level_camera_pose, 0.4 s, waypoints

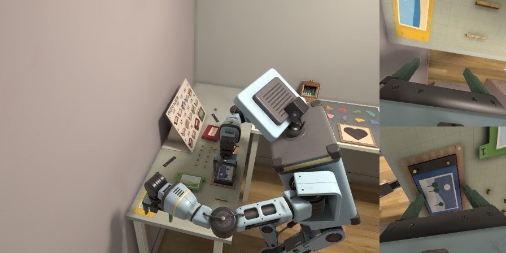R 189 1193 1135, 0 100 1, -96 0 26, 96. L -141 1130 806, -1 100 1, 94 1 -33, 108. Base. Camera 1222, 0 61 79, 100 0 0
R547798534500600501404500526096 L465783452499600501594501467108 B500500500

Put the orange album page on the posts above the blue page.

R547800534499600501403499526107 L465782452499600501595501468108
